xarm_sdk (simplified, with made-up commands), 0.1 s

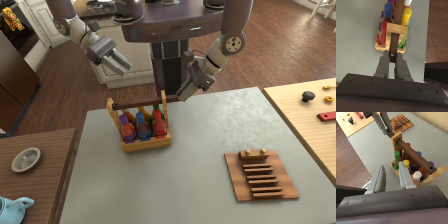R 280 -218 283, 40 68 -62, 86 -51 0, 32. L 384 -30 215, 0 -62 -79, -100 0 0, 18. Base. Camera 800 -113 614, -66 4 -75, 14 99 -7
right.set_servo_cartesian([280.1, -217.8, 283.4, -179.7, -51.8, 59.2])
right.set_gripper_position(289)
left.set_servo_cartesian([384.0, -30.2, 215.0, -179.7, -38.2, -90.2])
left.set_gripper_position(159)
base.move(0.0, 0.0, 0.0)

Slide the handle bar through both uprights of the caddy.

right.set_servo_cartesian([280.1, -217.5, 283.5, -179.8, -51.8, 59.2])
left.set_servo_cartesian([383.8, -39.7, 215.2, -179.7, -38.4, -90.2])
left.set_gripper_position(0)
base.move(0.1, 0.1, 0.0)
